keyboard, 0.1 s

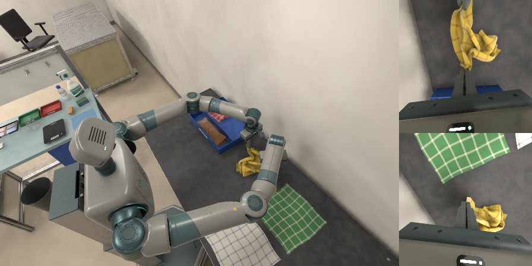R 253 1066 570, 1 100 0, -100 1 2, 2. L 168 1048 731, 0 100 0, -81 0 -58, 3. Base. Camera 1150, -10 77 63, 99 13 0

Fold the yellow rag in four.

R> a3 r11 s4 q4 x2 L> a5 r10 s2 z2
